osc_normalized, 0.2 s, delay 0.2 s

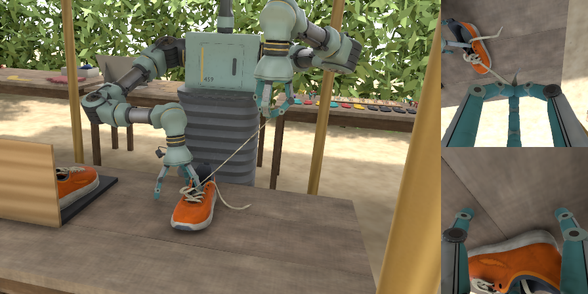R 409 -71 26, 9 15 -98, -48 87 9, 142, tips 0 -82 147, 71 41 147, -71 41 147. L 560 188 327, 0 0 -100, -26 97 0, 0, tips 0 6 134, 6 -4 135, -6 -4 135. Base. Camera 1448 172 535, -94 -11 -32, -13 99 5

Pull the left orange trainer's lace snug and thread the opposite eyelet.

[0.000, 0.000, 0.000, 0.000, 0.000, 0.000, -0.88, 0.000, 0.000, 0.000, 0.000, 0.000, 0.000, 0.000, 0.000, 0.000, 0.004, 0.016, 0.019, 0.000, 0.000, 0.000, 1.00, 0.000, 0.000, 0.000, 0.000, 0.000, 0.000, 0.001, 0.000, -0.006, 0.000, 0.000, 0.000]
